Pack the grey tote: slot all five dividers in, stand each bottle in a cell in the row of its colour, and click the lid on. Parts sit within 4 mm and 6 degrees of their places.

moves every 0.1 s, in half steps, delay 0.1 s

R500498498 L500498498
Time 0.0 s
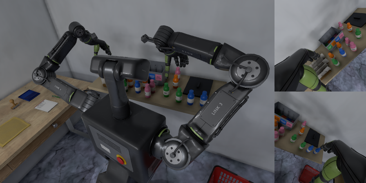C538 R530610424501600500561500580096t515488623i521606624m504606625r487607622l472604602e571573352 L434614486500600500440500420096t515512623i521394624m504394625r487393622l472396602e367610435

B502503499
B509512497
B517525493
B525536490
L497508518 B531543488
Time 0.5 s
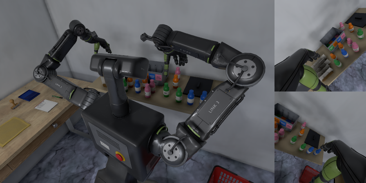C538 R529610429500600500562499579096t515488623i521606624m504606625r487607622l472604602e568573357 L434613492500600501439501421096t515512623i521394624m504394625r487393622l472396602e366611442

B535547487
R504500501 B535549486
B532546487
B528539489
B522530491
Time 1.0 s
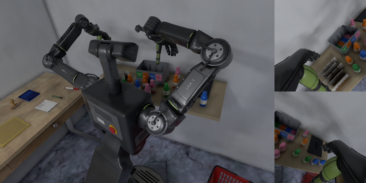C538 R523610459501600499565500576096t515488623i521606624m504606625r487607622l472604602e560573381 L431614527500600500436500424096t515512623i521394624m504394625r487393622l472396602e362610476

B514519494
hold
hold
hold
hold
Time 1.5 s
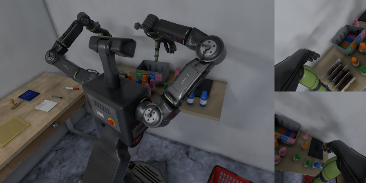C538 R523610464501600499566500575096t515488623i521606624m504606625r487607622l472604602e558574389 L431614533500600500434500424096t515512623i521394624m504394625r487393622l472396602e361610488

hold
hold
hold
hold
hold
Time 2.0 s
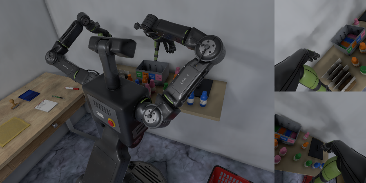C538 R522610465501600499566500575096t515488623i521606624m504606625r487607622l472604602e557573390 L431614535500600500434500424096t515512623i521394624m504394625r487393622l472396602e361610488

hold
hold
Lr500503501
Li501500500m501500500r500525500l501510505
Li502500500m502500500r501555484l504540505
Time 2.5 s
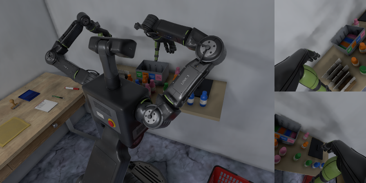C538 R522610465501600499566500575096t515488623i521606624m504606625r487607622l472604602e557573390 L431614534500600500434500424096t515512623i521394624m504394625r487395622l472396602e361610488

Lr502559458l507562484
Li502500500r502539446l506552457
Lr501513462l503525456
Ll500503472
Lr501500495l500500493
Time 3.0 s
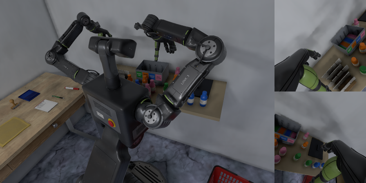C538 R523610465501600499566500575096t515488623i521606624m504606625r487607622l472604602e557574390 L431614534500600500434500424096t515512623i524395624m506394625r489460569l479462566e361610488

Ll501500498
Ll501500498e507520519
Ll501500498e515536535
Le517532533
Ll500499499e514524525
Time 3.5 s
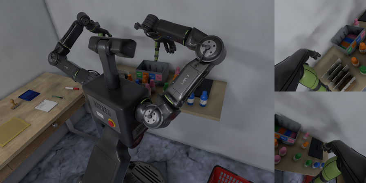C538 R522610465501600499566500575096t515488623i521606624m504606625r487607622l472604602e557573390 L431614534500600500434500425096t515512623i524395624m506394625r490460566l479462560e362614492

L500496498e513518520
Le511518518
hold
Le506514511
hold
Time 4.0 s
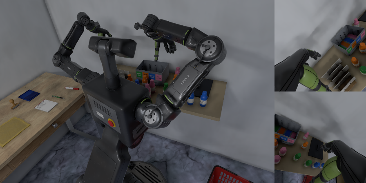C538 R523610465501600499566500575096t515488623i521606624m504606625r487607622l472604602e557573390 L431614534500600500434500424096t515512623i524395624m506394625r491460566l479461559e365619497

Le507510509
hold
Le505508507
hold
Le505508507
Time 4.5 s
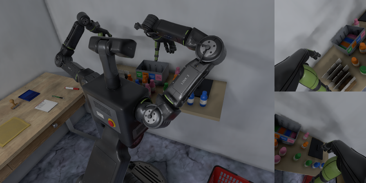C538 R523610465501600499566500575096t515488623i521606624m504606625r487607622l472604602e557573390 L431614534500600500434500425096t515512623i524395624m506394625r491460566l479461559e367621499

hold
hold
L498496498e503506505
Le507510509
hold
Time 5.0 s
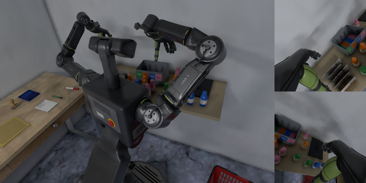C538 R523610465501600499566500575096t515488623i521606624m504606625r487607622l472604602e557573390 L431614534500600500434500425096t515512623i524395624m506394625r491460566l479461559e368622500

hold
hold
Le503506507
hold
hold
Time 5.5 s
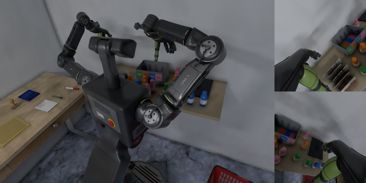C538 R523610465501600499566500575096t515488623i521606624m504606625r487607622l472604602e557574390 L431614534500600499434500425096t515512623i524395624m506394625r491460566l479461559e369624502

hold
hold
L503516509502496500500t500489501i500515501m500512500
L504538523502492498500
L506558537502490498500t500487501i500513500m500512500
L507572548502488498500t500488500i500510500m500512500
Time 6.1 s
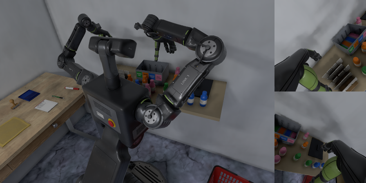C538 R523610465501600499566500575096t515488623i521606624m504606625r487607622l472604602e557574390 L431618537501600500436501423084t515504624i524407626m506403625r491460566l479461559e368626501

L508582552502484498500t500487500i500512500m500512500
L509588556504484499500t500488500i500512500m500512500
L511590556504484499500t500489500i500512500m500512500
Re500500502 L510592554504484499500t500489500i500512500m500512500e491526491
L508594550505486497500t500490500i500512500m500512500
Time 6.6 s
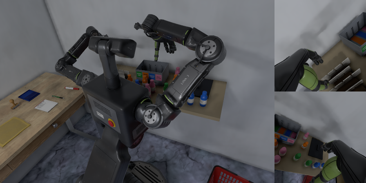C538 R523610465501600499566500575096t515488623i521606624m504606625r487607622l472604602e557574390 L434644553501600503449503414046t515485624i524426626m506423625r491460566l479461559e364634496

L509592544505488497500t500491500m500512500
L505592531502490498500t500490500i500506500m500505500
L505586521502494498500t500491500i500504500m500506500
L502570511t500496500
L502548502m500501500e497516493
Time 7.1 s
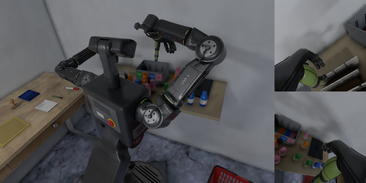C538 R523610465501600499566500575096t515488623i521606624m504606625r487607622l472604602e557574390 L435666563502600505456505410021t515471625i524437626m506435626r491460566l479461559e363637495

L500524498t500494498i499504499m500504498r500500499l500500499
Lt500498500i500500499m500501500r499500500l500501500
L501498496500498500500i500499500
Lr500500501l500500501
L500496498
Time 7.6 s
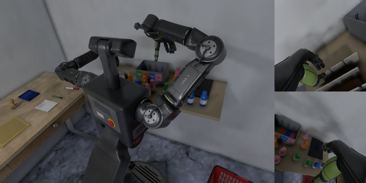C538 R523610465501600499566500575096t515488623i521606624m504606625r487607622l472604602e557574390 L435674564502600505457506410014t515468624i524439625m506438625r490460565l479461559e362639494

L500500498
L502514498
L502530498t500498500i500501500m500501500
L502536500500502500500t500494499i500503500m500503499r500500499l501500498
L500532500t500495500i500505500m500505500r499500500l501500500
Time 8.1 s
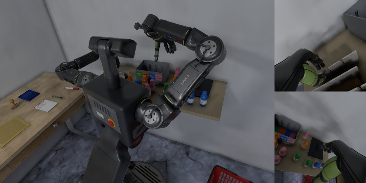C538 R523610465501600499566500575096t515488623i521606624m504606625r487607622l472604602e557574390 L435678564502600505457506410014t515467625i524438625m506439626r490460566l478461560e362639494

L500518498t500495500i500505500m500505500
L500506498t500496500i500506500m500505500r500500501
Lt500496500i500506500m500505500
Lt500496500i500506500m500505500
Lt500499499i499502499m500501499
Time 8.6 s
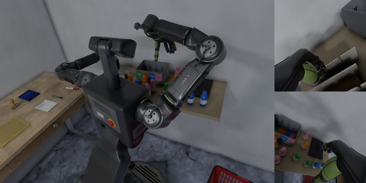C538 R523610465501600499566500575096t515488623i521606624m504606625r487607622l472604602e557574390 L435682564502600505456506410000t515462625i524446626m506446626r490460566l479461560e362639494

Lt501494497i499502498m500501498r500499498l500500498
Lt501493497r500500497l500500497
L501494496t501492498i500503499m500502499r500500497
L501474496t500494499i499504499m500503499r500500497l501500497
L500446498r500500497
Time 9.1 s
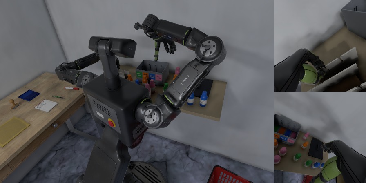C538 R523610465501600499566500575096t515488623i521606624m504606625r487607622l472604602e557574390 L435682564502600505456505410000t515460624i524446626m506445625r490460563l479461557e362639494

L500416498r500500497l500499498
L505394497
L519386495
L540392492500500502500t501494498r500499499l500499499
L573418487
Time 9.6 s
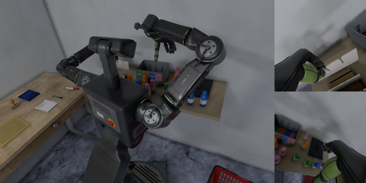C538 R522610465501600499566500575096t515488623i521606624m504606625r487607622l472604602e557574390 L439654564502600505456506410000t515460624i524446626m506446625r490460560l479460555e367631500

L600448484500498500500
L616476482r499499499
L618496483500498500500
L618504483
L619504481502498498500
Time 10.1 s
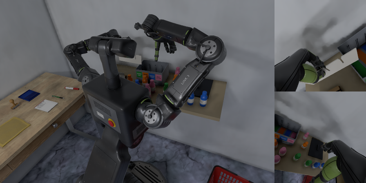C538 R523610465501600499566500575096t515488623i521606624m504606625r487607622l472604602e557574390 L469648560501600505458505410000t515460624i524446626m506446625r490459559l478459554e385610510

L621502481502498498500e601450528
L621502481e607460525
L614502482500498500500e607468517
L606500483e602476510
L581500487
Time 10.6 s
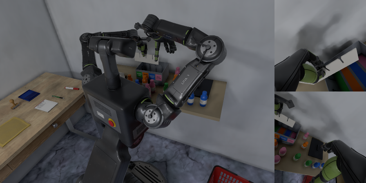C538 R523610465501600499566500575096t515488623i521606624m504606625r487607622l472604602e557573390 L498650556501600505459506409000t515460624i524446626m506446625r490459559l478459554e408600516

L552498490
L525498494
L507496497502500498500
hold
hold
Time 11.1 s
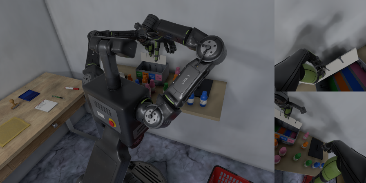C538 R523610465501600499566500575096t515488623i521606624m504606625r487607622l472604602e557573390 L508650555502600506459507409000t515460624i524446626m506446625r490459559l478459554e421598516

hold
L501498496
L501502496498498498500
L499510496497498495500
L499518496497498495500
L498522498
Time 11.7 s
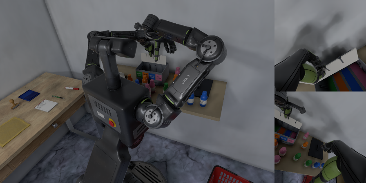C538 R523610465501600499566500575096t515488623i521606624m504606625r487607622l472604602e557573390 L508652555504600505460506408000t515460624i524446626m506446625r490459559l478459554e420599517

L500524498
L501526496
L501526496
L499524496
L498524498
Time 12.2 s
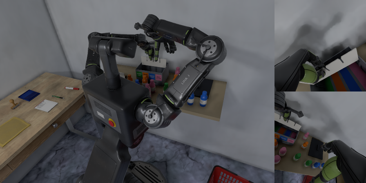C538 R523610465501600499566500575096t515488623i521606624m504606625r487607622l472604602e557573390 L509658555505600504461506408000t515460624i524446626m506446625r490459559l478459554e421601518

L498522498
L500522498
L501522496
L501518496
hold
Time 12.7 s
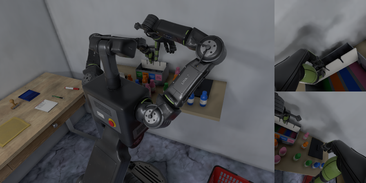C538 R523610465501600499566500575096t515488623i521606624m504606625r487607622l472604602e557573390 L508666555505600504461506408000t515460624i524446626m506446625r490459559l478459554e421603519

hold
hold
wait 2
L501494496
hold
hold
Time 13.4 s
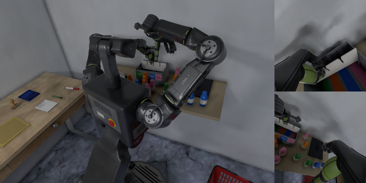C538 R523610465501600499566500575096t515488623i521606624m504606625r487607622l472604602e557573390 L509666555505600504461506408000t515460624i524446626m506446625r490459559l478459554e421603519

hold
L499518496502500498500
L499538494507500497500e506502501
L499550496509500495500e508508503
L499550496509500495500
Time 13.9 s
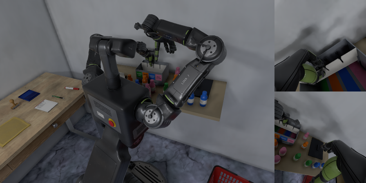C538 R523610465501600499566500575096t515488623i521606624m504606625r487607622l472604602e557573390 L509673555507599508461510409000t515460624i524446626m506446625r490459559l478459554e422604519

L499550496509498495500
L499542494507500497500t501495498i500502499m500502499
L499522496504500499500t500499500i500501500m500501500
L499504496t500502500i500499500m500499500
Lt500504500i500497500m500497500
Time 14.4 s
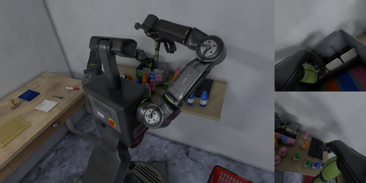C538 R523610465501600499566500575096t515488623i521606624m504606625r487607622l472604602e557573390 L508682555509599514461516409001t515461624i524445626m506445626r490459559l478459554e423608520

Lt500505500i500495500m500495500
Lt500505500i500495499m500495499r500500502l500500502
Lm500497500
Li500499500m500499500
Lr500500502l500500502
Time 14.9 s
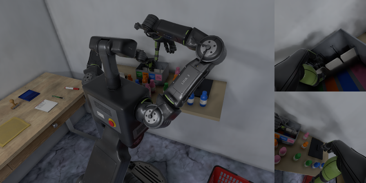C538 R523610465501600499566500575096t515488623i521606624m504606625r487607622l472604602e557573390 L508682554509599513461516409012t515466624i524440626m506439625r490459562l478459556e423608520

Lr500500502
Lr500500502
Lr500500502l500500501
Lr500500502
L500494498
L500474498l501501501
L500446498r500501501
L499414496
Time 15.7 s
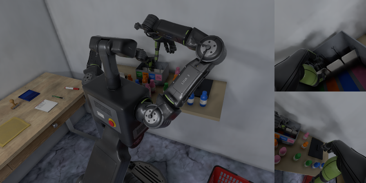C538 R523610465501600499566500575096t515488623i521606624m504606625r487607622l472604602e557573390 L508679555509599513461516409012t515466624i524440626m506439625r490459565l478460558e423607520

L488398496t500502500i500498500m500499500r500501501
L448422494498502502500l500501501
L404462491
L380492489497502504500e381528485
L376504488497502504500l501500500e378544478
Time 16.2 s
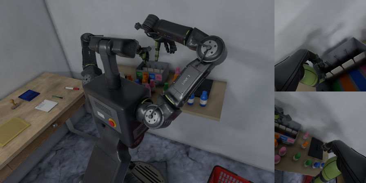C538 R523610464500600499566500575096t515488623i521606624m504606625r487607622l472604602e557573390 L495661553508599512461515409015t515468624i524438626m506438625r490460566l478461559e409600516

L374510488495502503500e377562470
L376510488495502503500
L376510488497502506500
L379510487497502506500
L379510487497502506500
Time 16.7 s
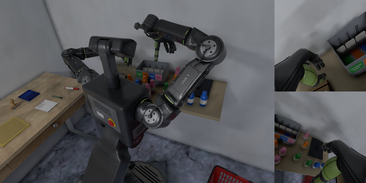C538 R522610465501600499566500575096t515488623i521606624m504606625r487607622l472604602e557573390 L461664551505599509458510410015t515468624i524438626m506438625r490460566l479461559e375619506

L378512489495502503500
L382516491497502504500e459630425
L392522491497502506500e473598429
L426530492
L466534497
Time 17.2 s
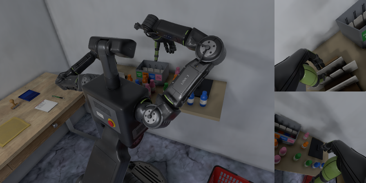C538 R522610465501600499566500575096t515488623i521606624m504606625r487607622l472604602e557574390 L429671547503600505456506410015t515468624i524438626m506438625r490460566l479461559e359656484

L490524500
hold
hold
hold
L500514498
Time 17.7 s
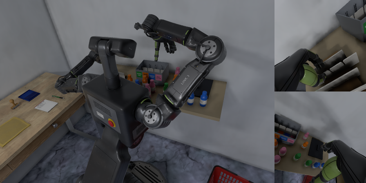C538 R523610465501600499566500575096t515488623i521606624m504606625r487607622l472604602e557574390 L428674548502600505456506410015t515468624i524438626m506438625r490460566l479461559e359658482

L500528500i500501500
L500534500500502500500t500496499i499503499m500502499r500500499l500500499
L500530500t500496500i500505500m500505500r500499500l500500501
L500518498i500505500r500499500
Lt500498500i500504500m500504500r500500501l500500501
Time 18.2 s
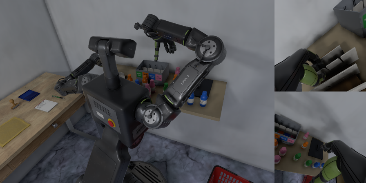C538 R522610465501600499566500575096t515488623i521606624m504606625r487607622l472604602e557574390 L427682548502600505456505410008t515465624i524442626m506442625r490459566l479461560e359661480

L500498498500500502500t500497500i500506500m500505500
Lt500497500i500505500m500505500
Lt500497500i500505500m500505500
L502492498t500501500i500502499m500501500
L502470498t500496499i499503499m500501499r500500498l501500499
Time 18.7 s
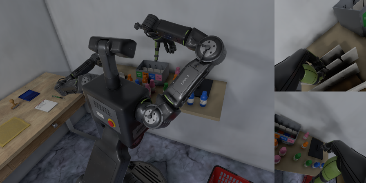C538 R522610465501600499566500575096t515488623i521606624m504606625r487607622l472604602e557574390 L427682548501600505456505410001t515464624i524448626m506448626r490460567l478461560e359660480

L503440496t500494498r500500497l501500497
L509406497t501493498m500502499
L523384496i499503499r500500497l500500497
L558392493r500500497l500500497
L593412491r500500497
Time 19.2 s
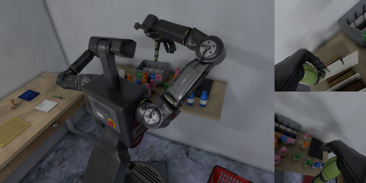C538 R522610465501600499566500575096t515488623i521606624m504606625r487607622l472604602e557574390 L433658547502600505456505410000t515462624i524448626m507447625r490460562l479461556e362647492

L617444490500498500500l500499498
L631468489
L636484487500498498500r500499499l500499499e579368553
L634488487500498498500e598386548
L634488487e613400540
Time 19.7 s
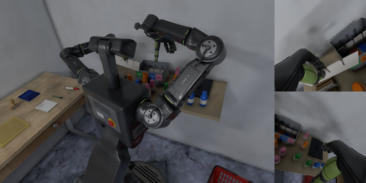C538 R523610465501600499566500575096t515488623i521606624m504606625r487607622l472604602e557574390 L464650546501600505457505410000t515462624i524448626m507447625r490460560l478460554e375617505

L635486489502498498500t500495499r500499499e623414532
L634486487e628432525
L624488487
L593500491
L556514495
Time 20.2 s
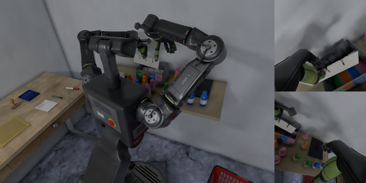C538 R523610465501600499566500575096t515488623i521606624m504606625r487607622l472604602e557573390 L500648543501600506458506409000t515462624i524448626m507447625r490458559l478460554e412594513

L523510498
hold
L498498498500500498500
hold
L501500496501498496500
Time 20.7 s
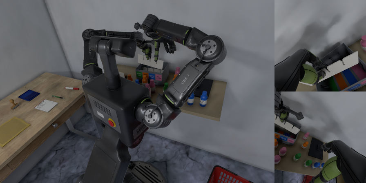C538 R522610465501600499566500575096t515488623i521606624m504606625r487607622l472604602e557573390 L503649543502600506458507409000t515462624i524448626m507447625r490458559l478460554e415594514

L496502497496496485500
L494508499494494475500
L494508501495496479500
L496508499497498491500
L499512496
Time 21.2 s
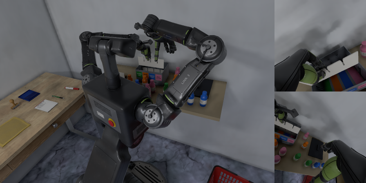C538 R522610465501600499566500575096t515488623i521606624m504606625r487607622l472604602e557573390 L503651543516599503463509408000t515462624i524448626m507447625r490458559l478460554e409598515

L501518494
L503524496
L500528498
L498528498
L498524498
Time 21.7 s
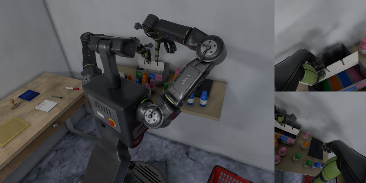C538 R523610465501600499566500575096t515488623i521606624m504606625r487607622l472604602e557573390 L503658543515599503463509408000t515462624i524448626m507447625r490458559l478460554e410599516

L501522496
L501520496
L501522496e508500501
L498520498e508496499
L500512498
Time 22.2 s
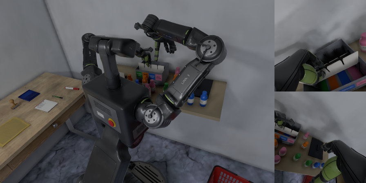C538 R523610465501600499566500575096t515488623i521606624m504606625r487607622l472604602e557573390 L503665543515599503463509408000t515462624i524448626m507447625r490458559l478460554e411601517

hold
L499498496
hold
L500500498t501494498i500502499
L500516498498500502500
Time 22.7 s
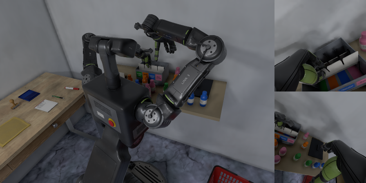C538 R523610465501600499566500575096t515488623i521606624m504606625r487607622l472604602e557573390 L503666543516599503463509408000t515462624i524448626m507447625r490458559l478460554e411601517

L500536498493500503500
L500548498491500503500
L500552498491500503500
L500548498493500503500e519508505
L500540498495500503500t500496499e522498502
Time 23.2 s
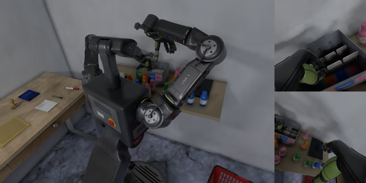C538 R523610465501600499566500575096t515488623i521606624m504606625r487607622l472604602e557573390 L503679543513599496462501407000t515462624i524447626m507447625r490458559l478460554e415604518

L501520496t500499500i500501500m500501500e514496500
Lt500501500i500499500m500499500e506498499
L499498496t500503500i500497500m500497500
Lt500505500i500494500m500495500
Li500491500m500493500r500500502l500500502
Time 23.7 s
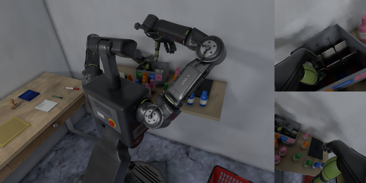C538 R523610465501600499566500575096t515488623i521606624m504606625r487607622l472604602e557574390 L503682543512599496462500407006t515465624i524444626m507444625r490458559l478460554e417603518

Lt500502500i499494500m500495500l500500503
Li499498500m500498500
Lr500500502
Ll500500502
Lr500500502
Lr500500502
Lr500500502
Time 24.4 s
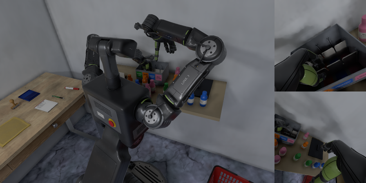C538 R523610465501600499566500575096t515488623i521606624m504606625r487607622l472604602e557574390 L503682543512599496462500407012t515467624i523439626m507440626r490459563l478460558e417603518

L500494498l501501501
L500474498r500501501
L500446498r500501501
L501414496500500500500
L495394495r500500501
L461398488502508502500r500500501
